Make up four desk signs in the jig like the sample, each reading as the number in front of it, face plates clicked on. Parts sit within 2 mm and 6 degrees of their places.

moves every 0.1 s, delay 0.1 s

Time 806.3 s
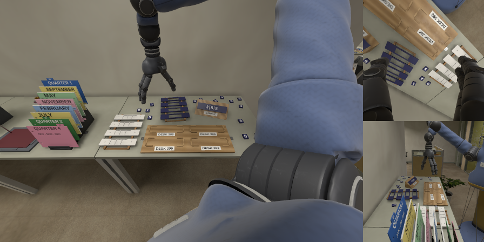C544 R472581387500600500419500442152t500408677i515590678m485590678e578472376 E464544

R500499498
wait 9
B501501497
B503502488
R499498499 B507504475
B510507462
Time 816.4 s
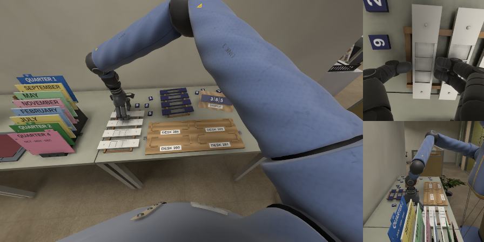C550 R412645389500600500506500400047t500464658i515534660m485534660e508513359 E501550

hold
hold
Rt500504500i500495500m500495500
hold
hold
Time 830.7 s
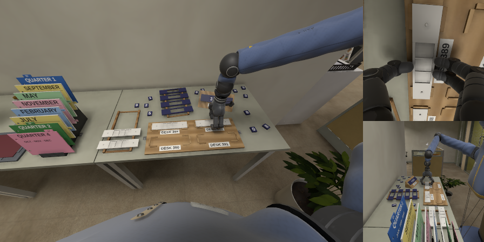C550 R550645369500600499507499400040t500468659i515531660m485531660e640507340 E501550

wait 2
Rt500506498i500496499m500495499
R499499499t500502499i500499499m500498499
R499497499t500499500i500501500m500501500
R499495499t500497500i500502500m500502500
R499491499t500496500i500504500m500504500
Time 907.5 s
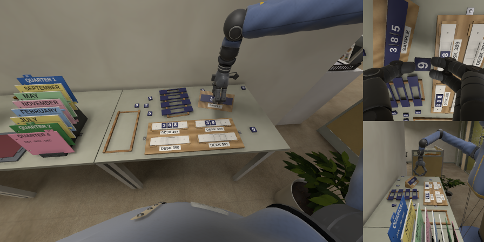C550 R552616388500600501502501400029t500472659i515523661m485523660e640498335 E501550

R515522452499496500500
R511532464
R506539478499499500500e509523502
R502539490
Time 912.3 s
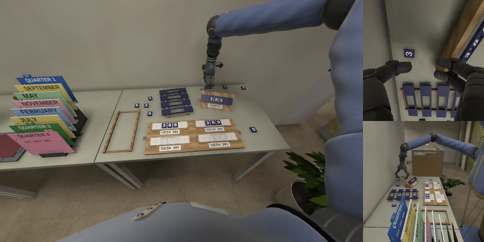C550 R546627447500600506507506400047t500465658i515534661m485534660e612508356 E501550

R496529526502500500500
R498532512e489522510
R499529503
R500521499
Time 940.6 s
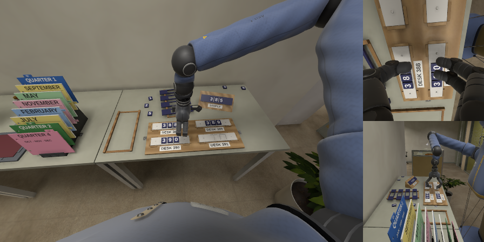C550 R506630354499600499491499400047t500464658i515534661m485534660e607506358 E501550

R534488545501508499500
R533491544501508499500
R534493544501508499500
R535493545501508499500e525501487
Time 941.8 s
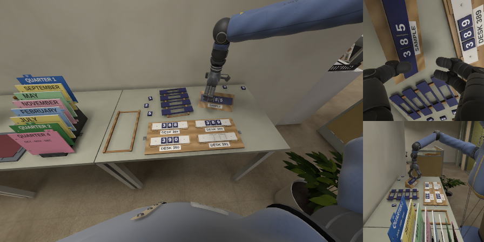C550 R551624411499600499458499409047t500464658i515535661m485534660e630503345 E501550

R535500544501508499500
R534501544501508499500
R534502545501508499500
R534503544501508499500
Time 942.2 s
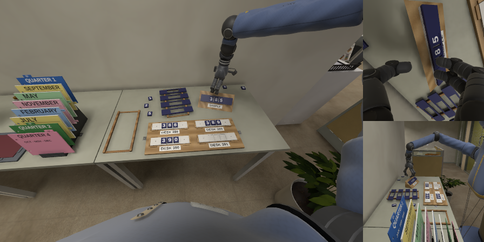C550 R566625430499600498447498415047t500464658i515535661m485534660e628506347 E501550

R534504544502508499500e487512512
R534505544502508499500e484513514
R534507544501508499500e481517516
R534510543501508499500e479526520
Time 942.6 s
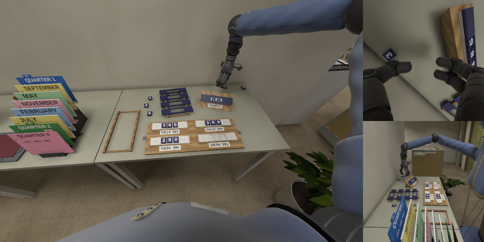C550 R581627449499600499438498422047t500464658i515535661m485534660e622511352 E501550

R531515541501507499500
R526519535501506499500
R516524523
R507526510502502499500
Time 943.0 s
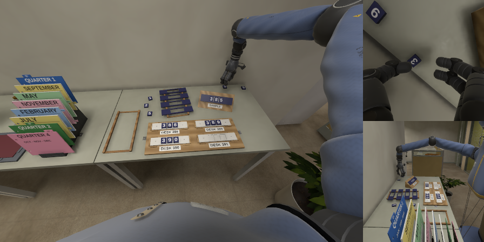C550 R592635464499600498432498427047t500464658i515535661m485534660e614521359 E501550

R501522502
R499514499
hold
hold
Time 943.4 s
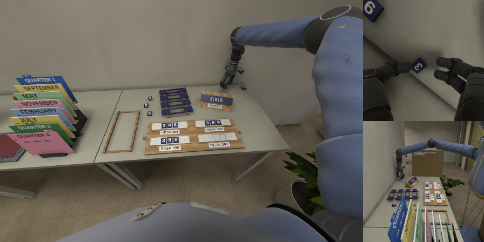C550 R592642464500600500431499428047t500464658i515535661m485534660e614526360 E501550

hold
R499499499
hold
hold
R499498498
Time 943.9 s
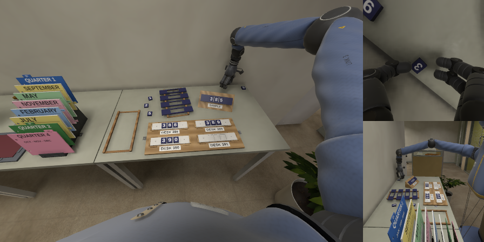C550 R592643465500600500431500428047t500464658i515535661m485534660e614526360 E501550

R500498497
hold
hold
hold
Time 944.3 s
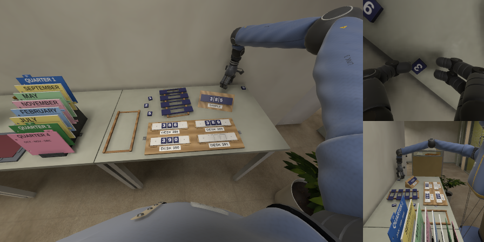C550 R593643464500600500431500428047t500464658i515535661m485534660e615526360 E501550

R492500498499500501500
R487502496498500501500
R484505495498500501500
R485507496498500502500
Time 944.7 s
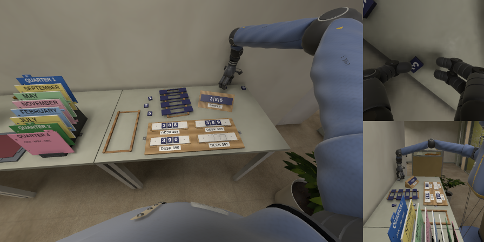C550 R589644463498600498431497428047t500464658i515535661m485534660e613527361 E501550

R490510497
R495510498
R499506495
R499502491
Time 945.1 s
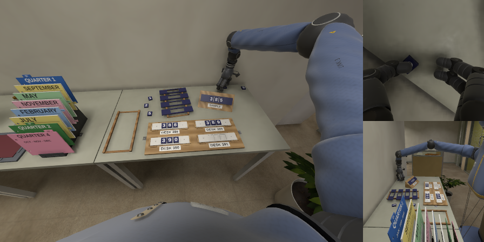C550 R586648462497600497431496428046t500465657i515535661m485534660e613529361 E501550

R500502487t500499502
R501502484
R502501482
R501501481t500498503e512499494
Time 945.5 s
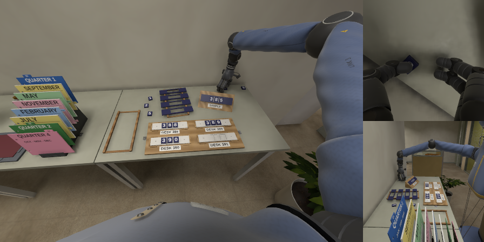C550 R587648457498600498431497428046t500465657i515535661m485534660e619528358 E501550

R501502479e514497492
R501502477e515499492
R501501484e510503495
R500500494
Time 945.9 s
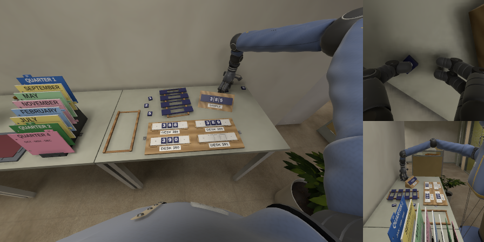C550 R587647450498600498431497428047t500465658i515535661m485534660e626525355 E501550

R499494500t500499502
R499489502499499500500
R501489503500493500500
R503493503500486500500t500501499
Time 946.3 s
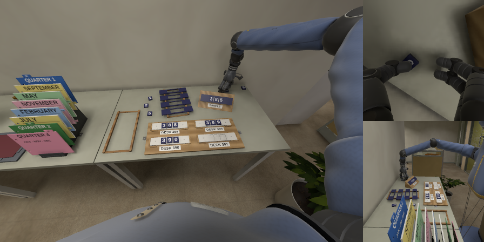C550 R587645451497600497432496427048t500464660i515535661m485534660e625524354 E501550

R504497503501482500500
R504498503501481500500
R504498504501482499500t500500499
R504498504501482499500
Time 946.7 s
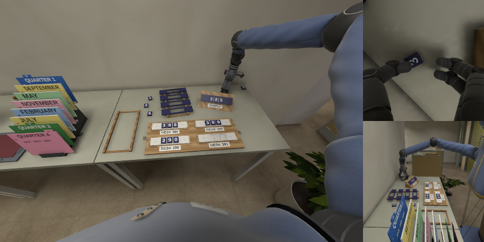C550 R589644453498600497453497412047t500465659i515535661m485534660e623522355 E501550

R503498504501482499500e494504504
R504498503501482499500e497507503
R504499503501482500500e496507504
R504499504501482500500e495504503
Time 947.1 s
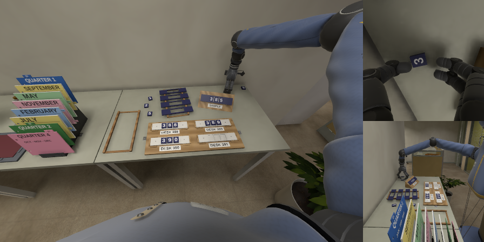C550 R591645455499600498481498402047t500464659i515535661m485534660e622522356 E501550

R504498504501482499500e496506503
R503498503501483499500e498510503
R502498501501490500500
hold
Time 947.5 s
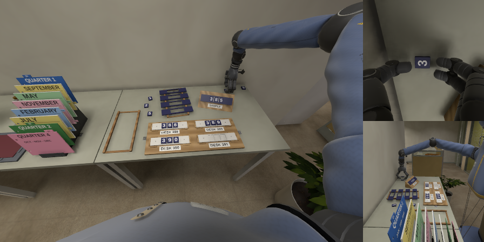C550 R593645456500600499502499400047t500464659i515535661m485534660e621523356 E501550

hold
R499498499500500499500
hold
R498500499t500503500i500496500m500496500
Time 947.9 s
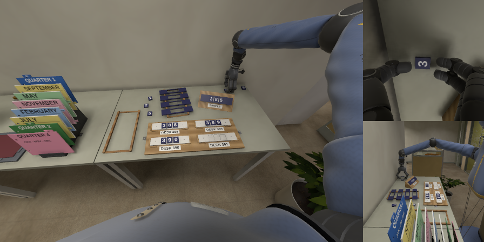C550 R593644457500600499504499400047t500464659i515535661m485534660e621523356 E501550

R498505499t500504500m500495500
R497511499m500495500
R498509499t500506500i500494500m500495500
Rm500495500
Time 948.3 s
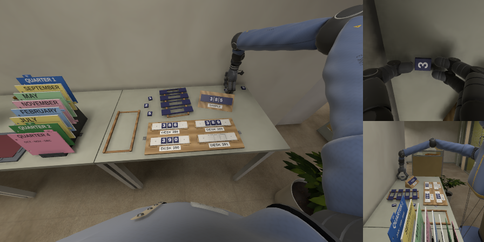C550 R592648457500600499503499400037t500469659i515530661m485528660e621525357 E501550

Rt500504500i500494500m500495500
Rt500503500i500494500m500495500
Rt500499500i500494500m500495500
Ri500499499m500499499
